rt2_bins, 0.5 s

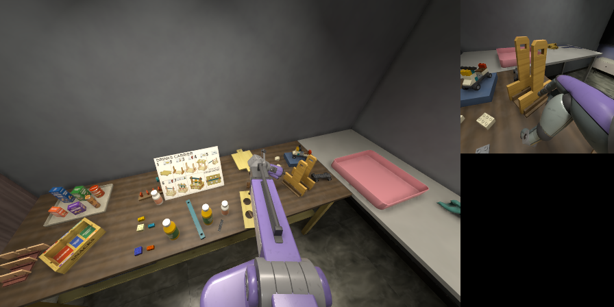R 562 -351 144, 37 -46 -81, -72 -69 6, 47, tips 15 2 122, 15 92 122, 7 37 87, -9 32 78, -18 32 70. Base. Camera 35 144 897, 70 -23 -67, -31 -95 0

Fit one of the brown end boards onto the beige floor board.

0 87 87 132 118 107 63 126 128 128 128 128 128 128 128 128 128 128 128 128 128 128 128 128 128 128
